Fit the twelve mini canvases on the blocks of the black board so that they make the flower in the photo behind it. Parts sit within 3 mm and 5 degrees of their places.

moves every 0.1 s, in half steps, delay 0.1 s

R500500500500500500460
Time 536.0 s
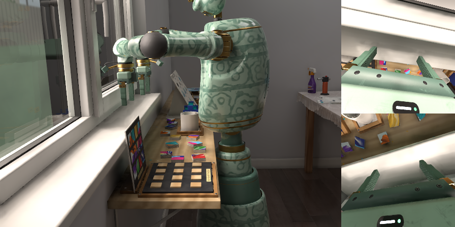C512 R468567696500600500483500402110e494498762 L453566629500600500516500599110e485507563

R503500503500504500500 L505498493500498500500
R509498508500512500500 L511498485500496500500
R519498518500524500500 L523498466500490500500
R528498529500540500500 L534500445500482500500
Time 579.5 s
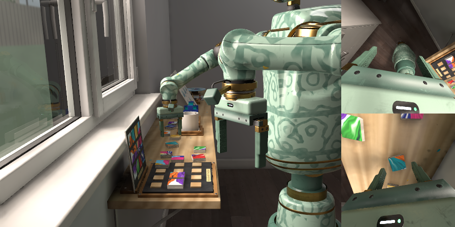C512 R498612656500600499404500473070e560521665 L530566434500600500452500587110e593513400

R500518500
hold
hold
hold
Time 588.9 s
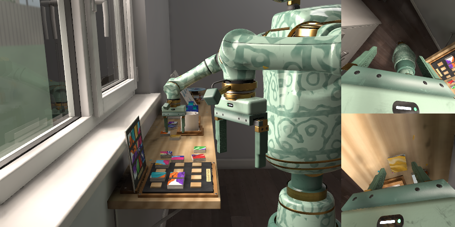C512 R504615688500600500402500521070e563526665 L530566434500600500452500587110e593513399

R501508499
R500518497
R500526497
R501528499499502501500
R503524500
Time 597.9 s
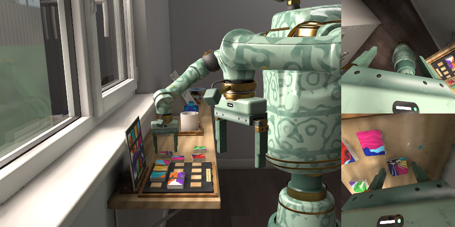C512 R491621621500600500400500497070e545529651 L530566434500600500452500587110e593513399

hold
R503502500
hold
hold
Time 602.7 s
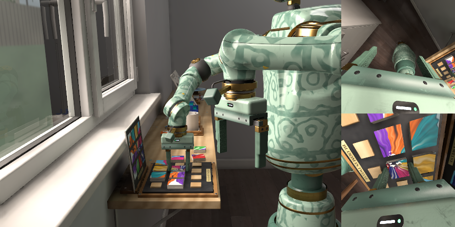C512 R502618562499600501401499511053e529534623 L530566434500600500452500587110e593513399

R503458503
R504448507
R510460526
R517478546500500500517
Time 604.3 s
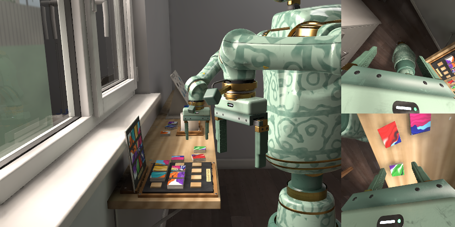C512 R526608628499600500400499509070e574518671 L530566434500600500452500587110e593513399

R510536526
R504532510
R501518501
hold
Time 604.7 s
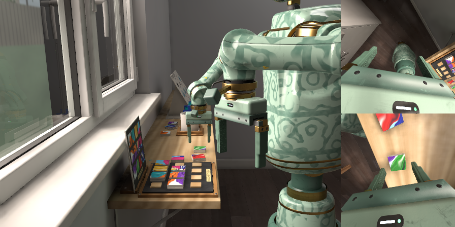C512 R528615633500600501400500508070e574520671 L530566434500600500452500587110e593513399

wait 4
R500500500
hold
hold
hold
R499506499500506500500
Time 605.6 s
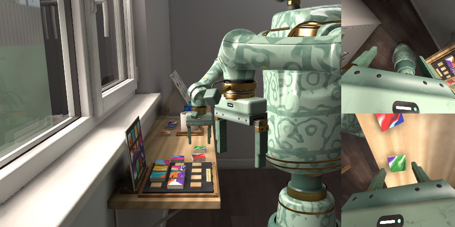C512 R528615633500600501400500508070e574520671 L530566434500600500452500587110e593513399

R500516497500510500500
R500524497500510500500
R500528497500506500500
R499524499500504500500
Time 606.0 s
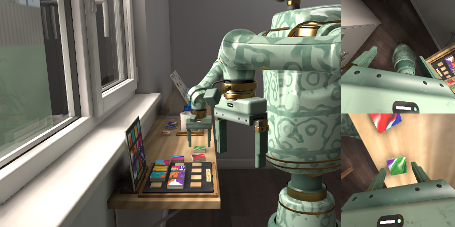C512 R528620633500600501401500515070e572523670 L530566434500600500452500587110e593513399

R500516500499502501473
R501506499
R503502500500500500500
hold
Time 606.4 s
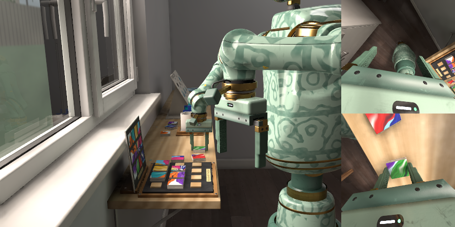C512 R528622633500600500401500516050e572524670 L530566434500600500452500587110e593513399

hold
hold
R501500501500500500490
hold
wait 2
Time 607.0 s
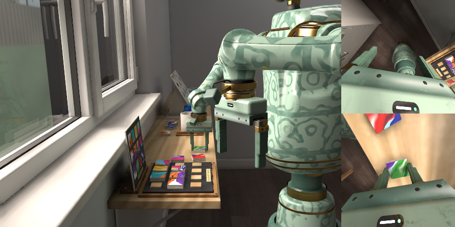C512 R528622633500600500401500516049e572524670 L530566434500600500452500587110e593513399

R501488499
R500472497
R499448490500506500500
R497434476500514500500
R494442452500526500500
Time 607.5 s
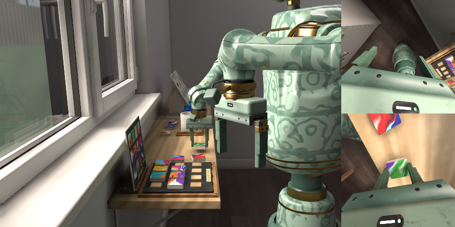C512 R528614631499600500402499519049e574520671 L530566434500600500452500587110e593513400

R491462430499536499500
R485480409499546499500e434510471
R482494390500556500500
R483500381500558500500
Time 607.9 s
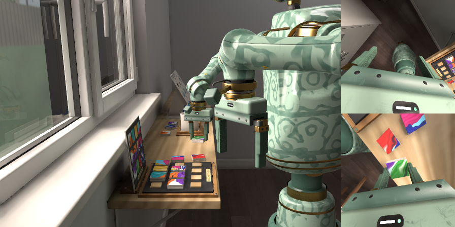C512 R525607615500600501412500547049e561522665 L530566434500600500452500587110e593513400

R484500377499558501500
R484498380499558501500
R484498380497558500500
R483500379497558500500
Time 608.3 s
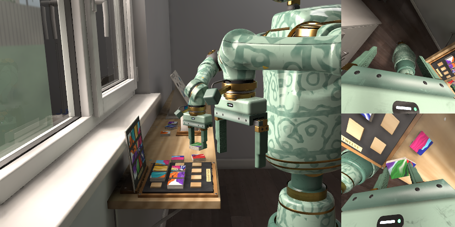C512 R522607588500600501439500580049e544531650 L530566434500600500452500587110e593513400

R483500379499560501500
R484498380499558501500
R484498383499558501500
R486498397500552500500
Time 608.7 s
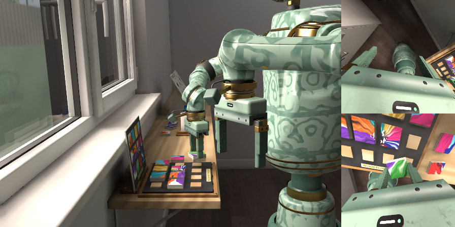C512 R518607562500600500479500598049e533540628 L530566434500600500452500587110e593513400

R488502414500546500500
R492516440499532501500e488514444
R495528464499520501500e492508464
R497532484499510501500e500510482
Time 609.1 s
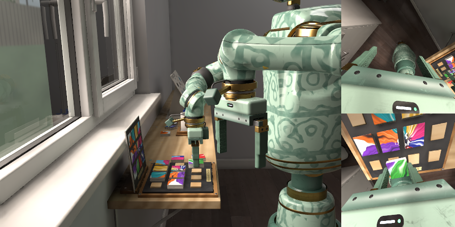C512 R516610546500600501508499600049e530543614 L530566434500600500452500587110e593513400

R499528496e505512493
R500516500
hold
hold
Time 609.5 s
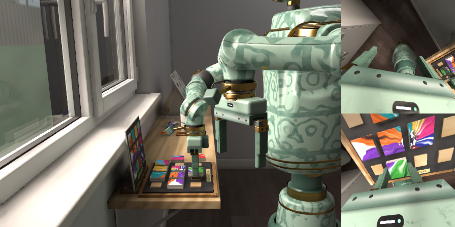C512 R515615544500600500511500599049e530545613 L530566434500600500452500587110e593513400

hold
R501502501
R503506503
R503510503
R501510501
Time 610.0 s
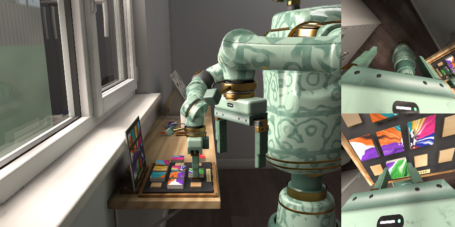C512 R516616545500600500511500599049e531546613 L530566434500600500452500587110e593513399

R500510500
R500512500
R501510501
R501508501
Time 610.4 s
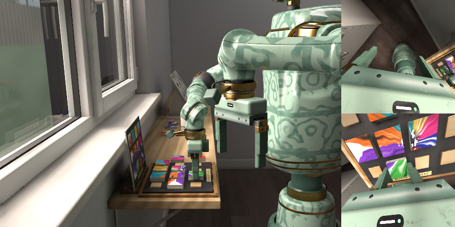C512 R516618545500600500511500599049e531547613 L530566434500600500452500587110e593513399

R500504500
hold
hold
R500504500499500501510
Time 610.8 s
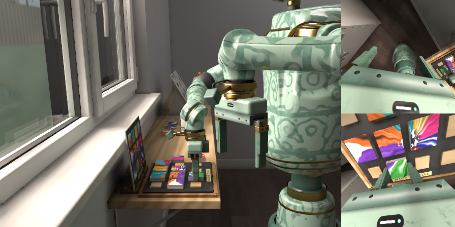C512 R515618545500600500511499599049e531547613 L530566434500600500452500587110e593513400

R500502500499500501507
hold
R500494500
R500484500
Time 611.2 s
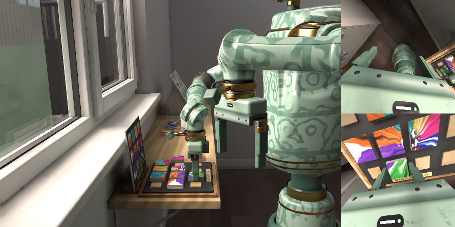C512 R515618545500600500511500599056e531547613 L530566434500600500452500587110e593513399

R501470501
R503448503500502500500
R502432509500506500500
R506438527500518500500
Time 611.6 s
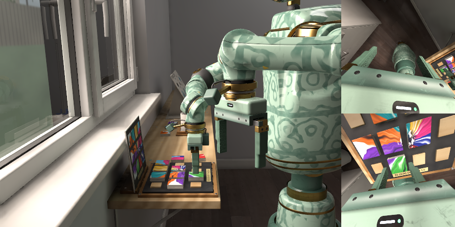C512 R516608546499600500513500599056e529542616 L530566434500600500452500587110e593513400

R509456549500534500514
R510476574499552499500
R513494596499566499500
R515502613501576499500
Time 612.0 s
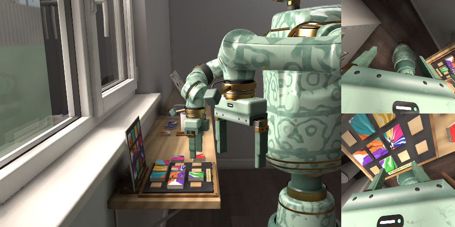C512 R518602560499600499547501588070e534541631 L530566434500600500452500587110e593513400

R519502623501580499500
R519500623500578500500
R517502621500576500500
R516508614501574499500
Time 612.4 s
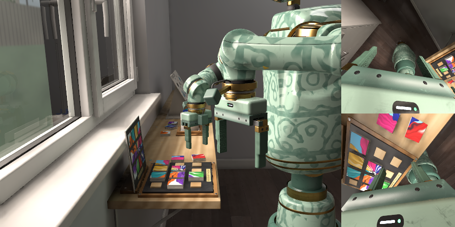C512 R521602587499600499588501547070e552541652 L530566434500600500452500587110e593513400

R514518597501568499500
R511540576500554500500
R507556550500536500500
R504552526501520499500
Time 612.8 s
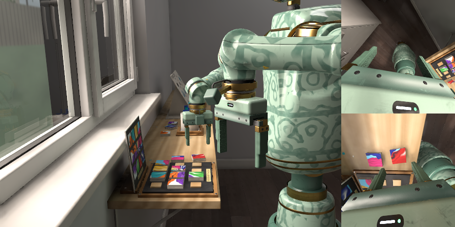C512 R524610603499600500600501508070e566543661 L530566434500600500452500587110e593513400

R501536510
R500518503
hold
R501500499
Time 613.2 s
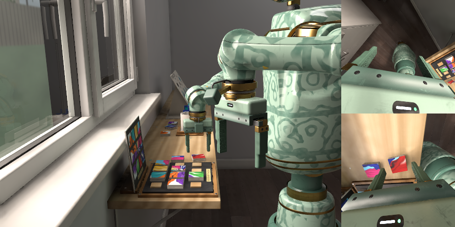C512 R524615605500600500600500505070e567545660 L530566434500600500452500587110e593513399

hold
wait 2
R500508500
R501516499
R501524499
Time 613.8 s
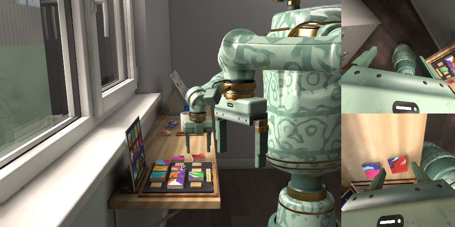C512 R524617605500600500600500505070e567546660 L530566434500600500452500587110e593513400

R500528500
R500526500
R501516499499502501473
R500508500
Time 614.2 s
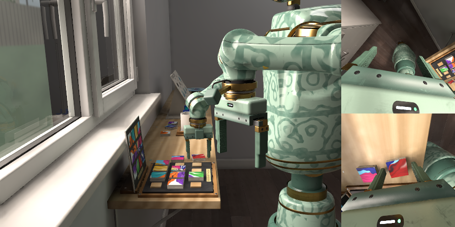C512 R524622604500600500600500504062e568548659 L530566434500600500452500587110e593513400

R499502501
hold
hold
hold
R500500500500500500490
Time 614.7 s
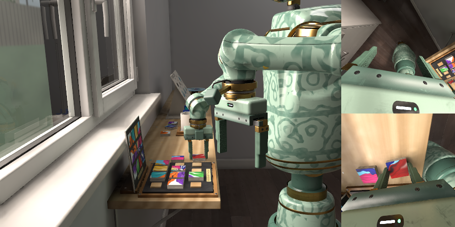C512 R524622605499600500600501504050e568548659 L530566434500600500452500587110e593513399

hold
hold
R500486500
R500468497
R497444484
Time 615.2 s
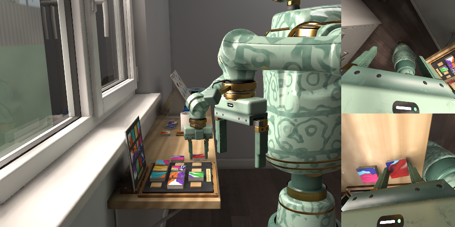C512 R524620604499600500600501504049e567547659 L530566434500600500452500587110e593513400

R495430467501502499500
R494444439501506499500
R488466412500510500500e430504452
R484484389500512500500e409496431
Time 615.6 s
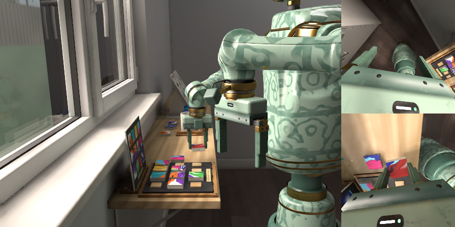C512 R522608595499600500600501501049e557546654 L530566434500600500452500587110e593513400

R481494377499512499500e403494415
R483498381499510499500e417498410
R486502397500510500500e440508414
R490512423500508500500
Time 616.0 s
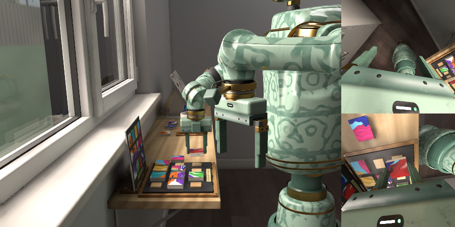C512 R518607570500600501600500492049e540546635 L530566434500600500452500587110e593513400

R494526449499506501500
R497534476
R499532493
R500518500
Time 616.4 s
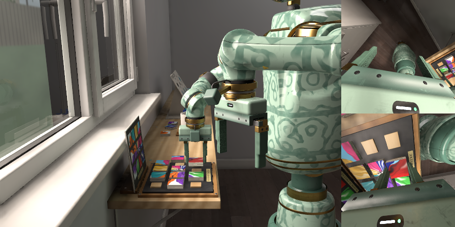C512 R517613560500600501599500489049e539550628 L530566434500600500452500587110e593513400

R501506501
hold
hold
hold
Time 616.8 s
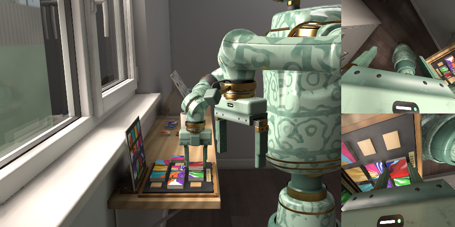C512 R517615560500600501599501489049e539551628 L530566434500600500452500587110e593513399

R501504501
R503508500
R503510500
R500510500e496496498
R500510500e493492498
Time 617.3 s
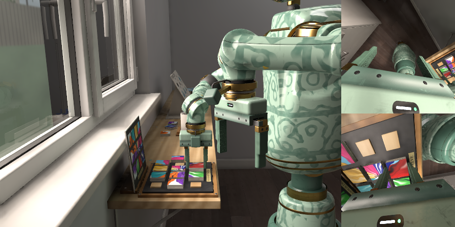C512 R518617560500600501599500489049e539551628 L530566434500600500452500587110e593513399

R500510500e496494498
R501508501e499498499
R501506501
hold
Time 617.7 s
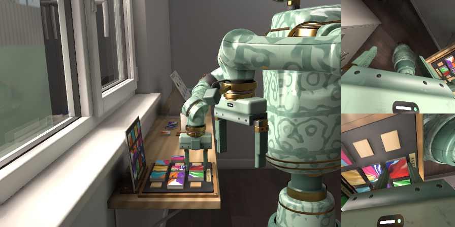C512 R517618560499600500599501489049e539550628 L530566434500600500452500587110e593513399

hold
R501504501500500497510
R501502501501500499504
hold
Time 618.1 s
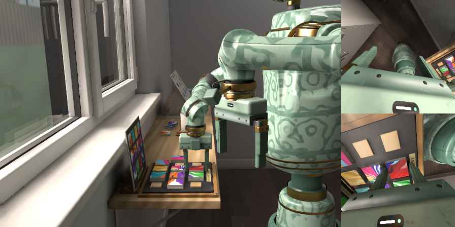C512 R518619560500600501599500489053e539550628 L530566434500600500452500587110e593513399

R500496500500500500500
hold
R500494500
R500488500
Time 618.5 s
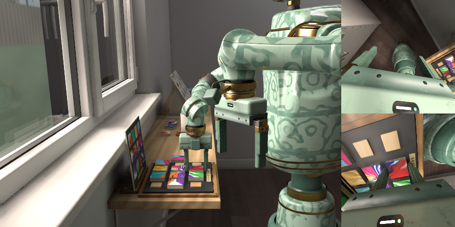C512 R518618560500600501599500489053e538550628 L530566434500600500452500587110e593513399

R501476501
R503456500
R503442500
R500450500499500499500
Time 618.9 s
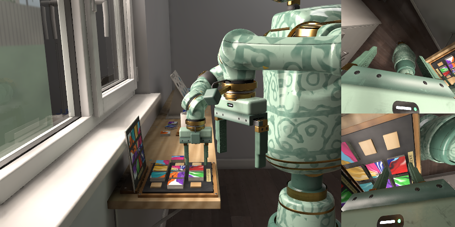C512 R518610560500600501599500489053e536546629 L530566434500600500452500587110e593513399

R500466500
R501482501
hold
R501500499
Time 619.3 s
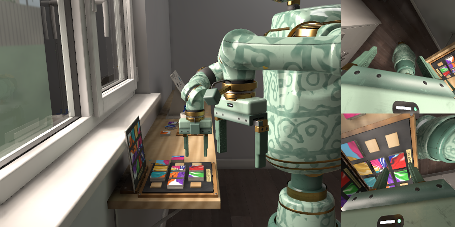C512 R518605561501600500599499489053e536543630 L530566434500600500452500587110e593513399

hold
R500500500
B499495503
B498487507
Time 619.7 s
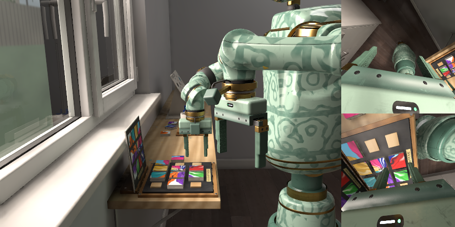C512 R518605561501600500599499489053e535544630 L530566434500600500451500587110e594513400

B497478512
B497469516
B496461520
B495455524
